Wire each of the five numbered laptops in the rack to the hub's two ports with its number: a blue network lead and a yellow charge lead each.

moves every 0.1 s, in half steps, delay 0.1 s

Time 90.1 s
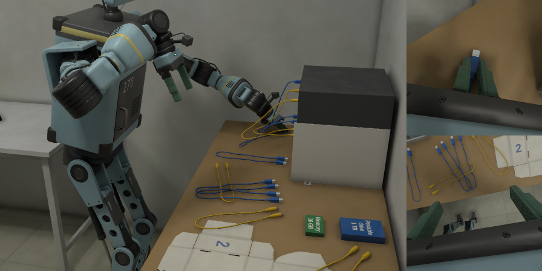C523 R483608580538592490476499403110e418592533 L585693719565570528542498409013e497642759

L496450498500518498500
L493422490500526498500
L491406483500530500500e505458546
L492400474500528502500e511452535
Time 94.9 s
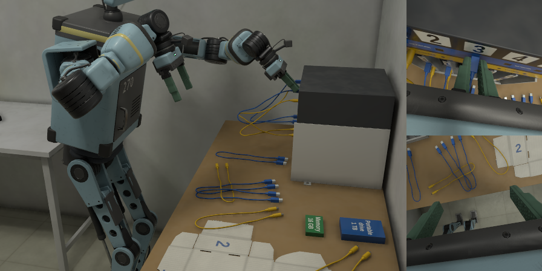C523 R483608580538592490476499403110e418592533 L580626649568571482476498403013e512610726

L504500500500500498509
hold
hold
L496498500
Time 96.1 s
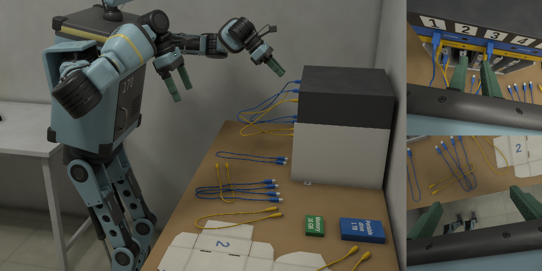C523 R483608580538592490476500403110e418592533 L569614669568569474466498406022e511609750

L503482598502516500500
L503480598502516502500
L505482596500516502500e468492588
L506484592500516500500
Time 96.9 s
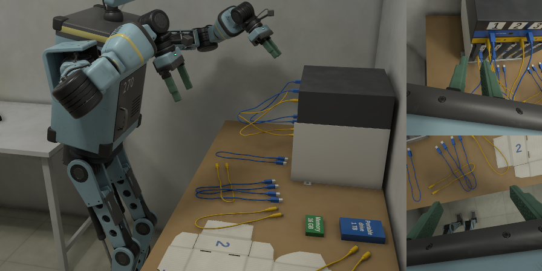C523 R483607580538592490476499403110e418592533 L570607703562569462448500414022e500608780

hold
hold
hold
R500500504
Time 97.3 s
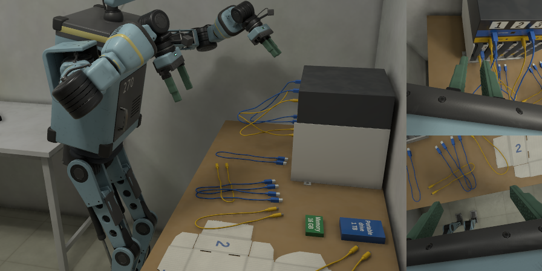C523 R483608580538592490476499403110e418592533 L570607703562569463449500414022e500608780

R501502508504496500500
R501506516506494502500
R500510522508490505500
R500512532511486507500e504498500
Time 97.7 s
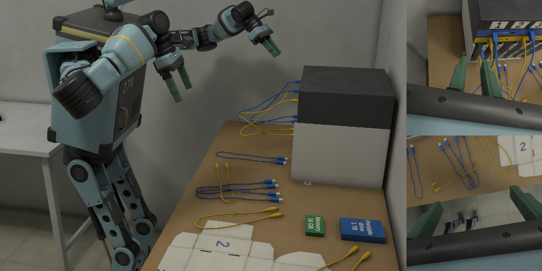C523 R483609584536593497482504402110e419592533 L570607703562569463449500414022e500608780

R499512542515484507500e504494502
R498512550519482507500e504494502
R496512558523480508500e508498501
R493512565527478510500e510498503
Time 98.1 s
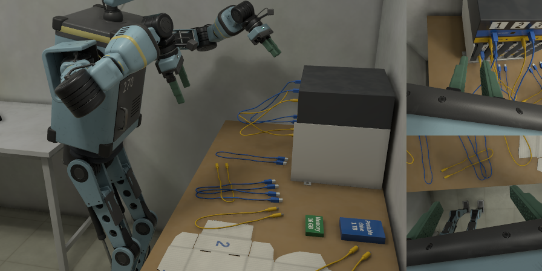C523 R482612596530594515495517402110e420591533 L570608703562569463449500414022e500608780

R489508573531476512500e512498503
R487504577533476514500e516498505
R486500581537478513500e516498505
R484490585541480513500e514496505
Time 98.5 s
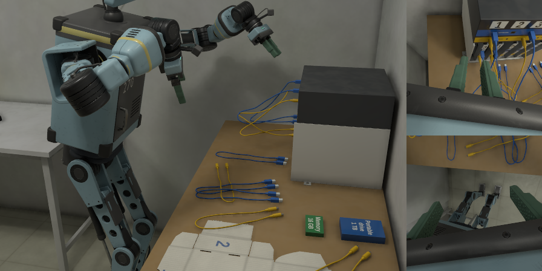C523 R480612610518590539507538408110e423591534 L570607703562569463449500414022e500608780

R482486587545480515500e517496507
R484476589547484515500e517494507
R488468587549488517500e519496507
R496458583551492516500e519494507
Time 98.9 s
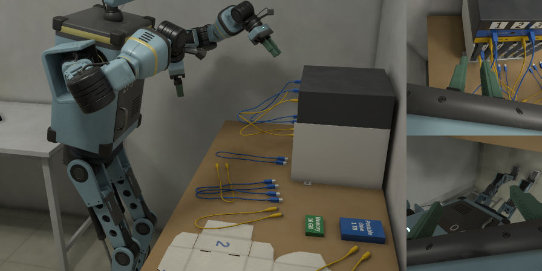C523 R477608629502573568511567427110e427590536 L570607703562569463449500414022e500608780

R506452578553498518500e519496507
R515446571553506518500e519498507
R529444564554514520500e519498507
R546444553552520522500e521496509
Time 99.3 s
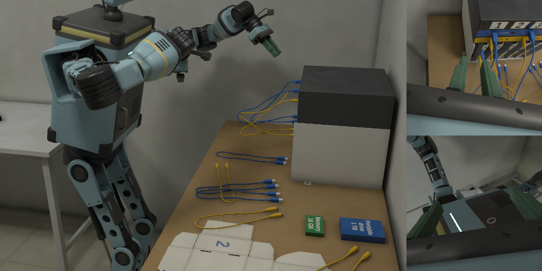C523 R480597645496541591499591458110e432589537 L570608703562569463449500414022e500608780

R563442540548528525500e519488511
R580444526546538529500e517490509
R593446511544544533500e517496509
R604448495541550537500e515494509
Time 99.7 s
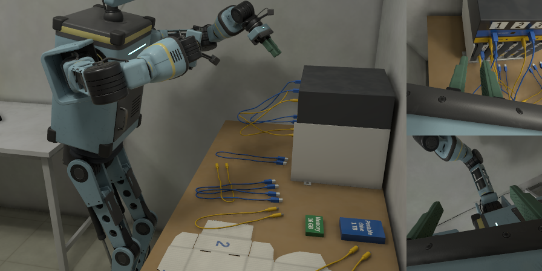C523 R498583651520506598469595500110e436587540 L570608703562569463449500414022e500608780

R609446480539554541500e511486509
R612454464539556545500e508492505
R609464450537556547500
R604478441536556552500
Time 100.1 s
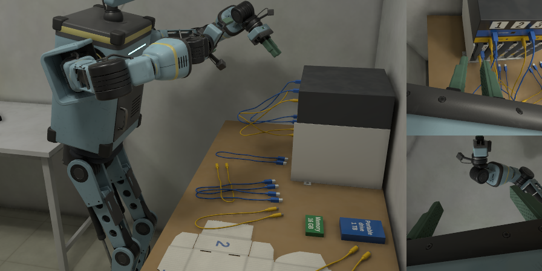C523 R522574643557494582448575541110e438584541 L570608703562569463449500414022e500608780

R594494435534554554500e509488507
R583510428534554554500
R569530427530552556500
R557540426528550556500e507488508
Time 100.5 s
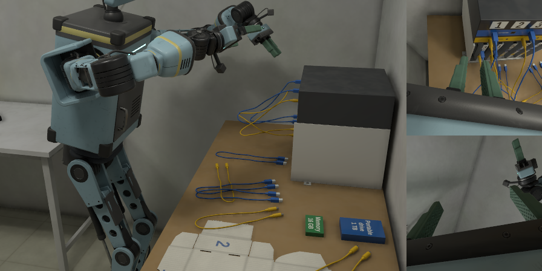C523 R539578628584508554447538576110e440582543 L570607703562569463449500414022e500608780

R539550429524550558500e509490507
R521562434520546559500e509492507
R506568439518544559500e509490507
R490564447516542557500e507486508
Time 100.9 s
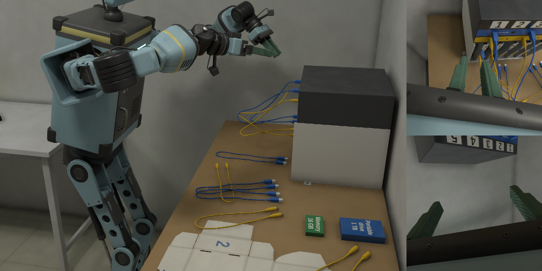C523 R543590615588539529467506594110e441580544 L570607703562569463449500414022e500608780

R475566454514538557500e507488508
R463560461512536555500e507488508
R454552467510534553500e507488508
R446548474508530554500
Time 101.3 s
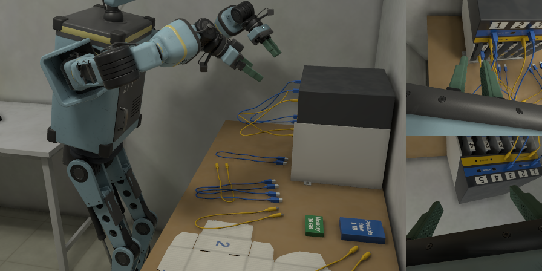C523 R535603607570570513494488599110e442577545 L570608703562569463449500414022e500608780

R440538478508526550500
R437532482505524548500
R435524487503522546500
R435518489501518542500
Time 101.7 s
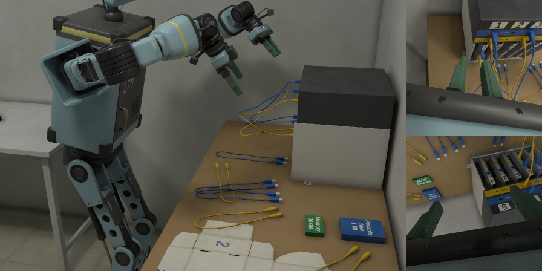C523 R521610603544590506515486598110e443575547 L570607703562569463449500414022e500608780

R437512490501516538500
R439506492499514536500
R443500494498512534500
R450498496498510530500e506498506
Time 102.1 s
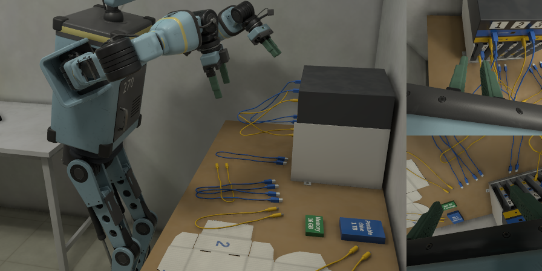C523 R510611601523597502527491596110e443573547 L570607703562569463449500414022e500608780

R456498497498506526500e506502504
R462498497500504522500
R468496496499504518500
R474492496497504514500
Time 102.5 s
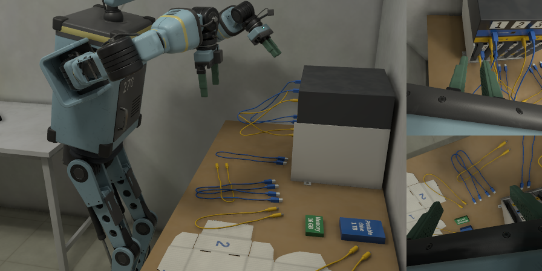C523 R501610601505600501532498595110e444573548 L570608703562569463449500414022e500608780

R480494499499502512500
R488498499499502508500
R494500498
hold
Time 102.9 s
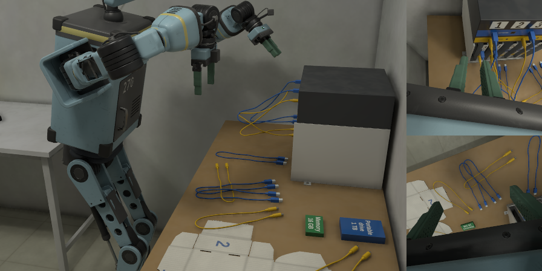C523 R498610600500600500533500594110e444572548 L570608703562569463449500414022e500608780

hold
hold
B501498502
B502494505
B503489509
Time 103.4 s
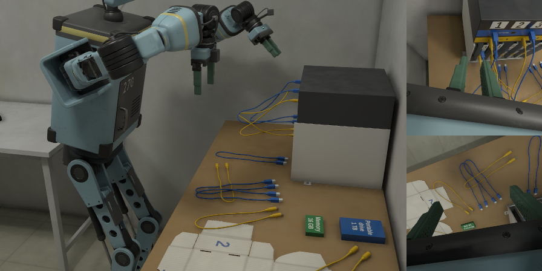C523 R499609600501600499532500595110e445572548 L570608703562569463450500414022e500608779

B504483512
B506478516
B507474520
B508471523
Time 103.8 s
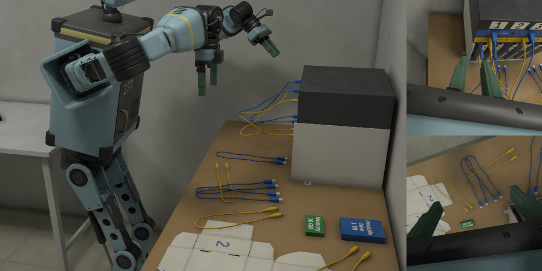C523 R503609594501600500527500596110e451572540 L568607701564569466454500411022e495608774

B509468525
B510466526
B511464528
B511463529
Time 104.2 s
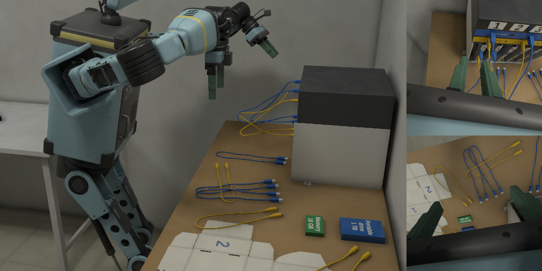C523 R510609587501600500519500598110e462572529 L567607698567569472461500408022e488608766

B511463529
B510464528
B510465527
B510467526
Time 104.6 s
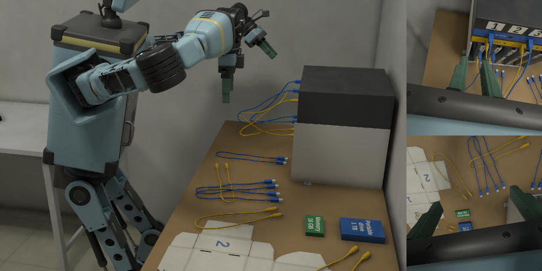C523 R517610580501600500512500599110e475572518 L565607695569569477468500405022e481608756

B509470524
B508473521
B506476518
B505481514
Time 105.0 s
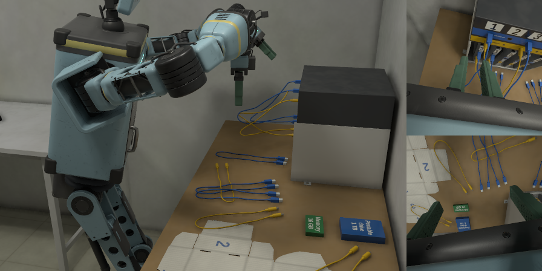C523 R524610575500600500506500600110e486572510 L565608693570569481474500403022e476608748

B504486511
B503491507
hold
hold
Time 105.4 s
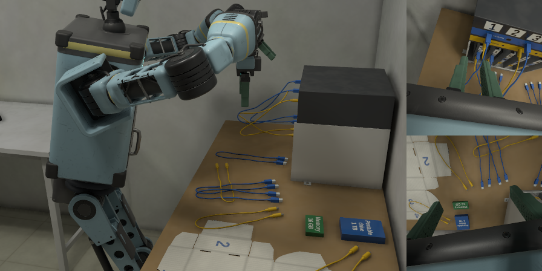C523 R527610573500600500503500600110e490572507 L565608692570569483477500403022e475608745

hold
hold
hold
hold
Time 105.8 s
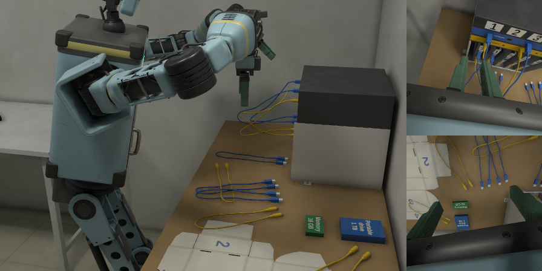C523 R526609573501600500504500600110e490572507 L564607692570569483477500403022e475608745

hold
hold
R496526500500500500460
R492554501500498500460
R488580501500498500460
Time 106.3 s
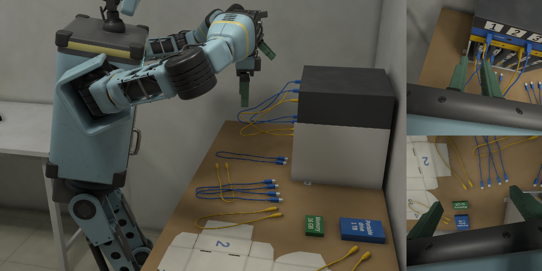C523 R526615573501600500503500600087e490575506 L564608692570569483477500403022e475608745

R486592503500498500460e501536486
R484600501500498500460e501538488
R484598501500498500463e501540488
R484600501e503544492
